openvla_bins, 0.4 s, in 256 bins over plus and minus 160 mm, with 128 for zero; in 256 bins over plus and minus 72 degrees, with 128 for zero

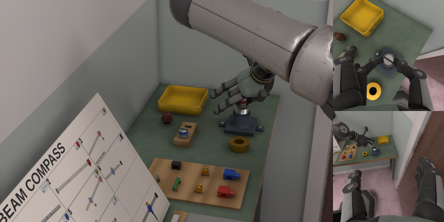R 599 -212 1369, -79 29 54, 37 -47 80, 126, tips 0 -75 145, 23 74 147, 0 74 147, -23 74 147. L 206 -30 1485, -17 41 90, 97 -10 23, 17, tips 0 18 144, 23 -78 145, 0 -17 146, -23 -78 145. Base. Camera 778, -2 -88 -48

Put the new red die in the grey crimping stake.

128 128 128 128 128 128 255 128 128 128 128 128 128 128 128 128 128 128 128 128 132 131 125 128 127 5 128 128 128 128 128 128 128 128 128 128 128 128 128 128 128
